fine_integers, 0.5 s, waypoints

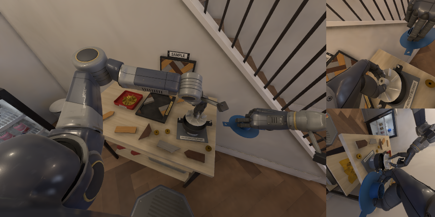R 497 -224 157, 56 13 -82, -22 98 0, 45, tips 15 15 125, 24 74 125, 6 75 125, -10 43 56, -22 42 51. L 485 -11 156, 0 -1 -100, -94 34 0, 15, tips 15 -31 124, 24 -60 125, 6 -62 125, -10 -43 56, -22 -42 51. Base. Head 20 47. Camera 108 26 556, 64 24 -73, 34 -94 0
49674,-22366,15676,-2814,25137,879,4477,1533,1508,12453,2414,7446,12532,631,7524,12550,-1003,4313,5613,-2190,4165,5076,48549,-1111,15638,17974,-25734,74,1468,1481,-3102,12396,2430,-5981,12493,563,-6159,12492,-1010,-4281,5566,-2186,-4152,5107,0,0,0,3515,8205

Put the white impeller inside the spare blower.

49664,-22376,15694,-2814,25135,880,3010,1656,3897,11959,2296,6357,12330,665,6417,12249,-1021,4296,5600,-2116,4083,5144,48447,-1087,14679,17973,-25734,80,0,1687,-5002,11787,2233,-5026,12136,541,-5197,12098,-1059,-4218,5606,-2113,-4065,5186,1,-2,1,3497,8208
